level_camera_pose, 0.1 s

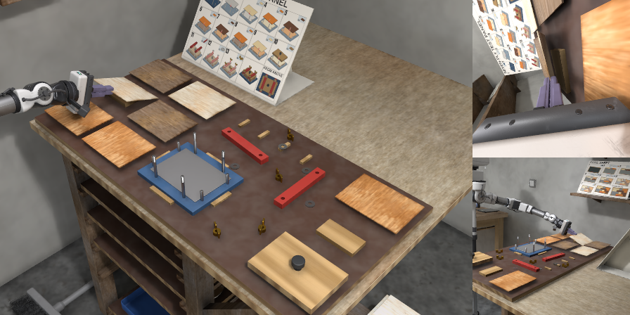R -370 900 1412, 66 35 66, -25 94 -25, 0. Base. Camera 1837, 0 63 77, 100 0 0
R407725603566535566475594475000 B500500500

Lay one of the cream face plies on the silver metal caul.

R407721603566535566476594475000
